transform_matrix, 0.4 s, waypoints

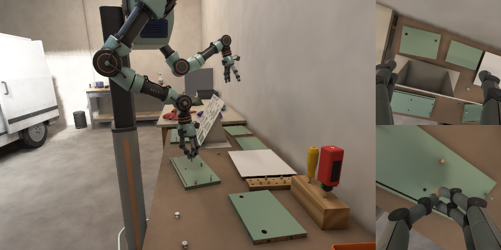R 148 -234 87, 9 -6 -99, 53 -84 10, 0, tips 0 -8 145, 12 8 147, -12 2 144. L 575 160 374, 21 -9 -97, -3 -100 9, 126, tips 0 75 145, 12 -74 147, -12 -74 147. Base. Camera -124 -1085 458, 29 92 -25, 95 -31 -4
right matrix: 0.843 0.531 0.092 0.148 0.536 -0.842 -0.055 -0.234 0.048 0.096 -0.994 0.087; gripper: 0.000; thumb: 0.000 -0.008 0.145; index: 0.012 0.008 0.147; middle: -0.012 0.002 0.144
left matrix: 0.977 -0.033 0.213 0.575 -0.013 -0.996 -0.094 0.160 0.215 0.089 -0.973 0.374; gripper: 0.126; thumb: 0.000 0.075 0.145; index: 0.012 -0.074 0.147; middle: -0.012 -0.074 0.147
base: 0.000 0.000 0.000

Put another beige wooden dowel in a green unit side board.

right matrix: 0.725 0.682 0.097 0.125 0.688 -0.724 -0.055 -0.217 0.033 0.107 -0.994 0.076; thumb: 0.000 0.001 0.142; index: 0.012 -0.005 0.141; middle: -0.012 0.000 0.142
left matrix: 0.976 -0.033 0.214 0.575 -0.014 -0.996 -0.093 0.160 0.216 0.088 -0.972 0.374
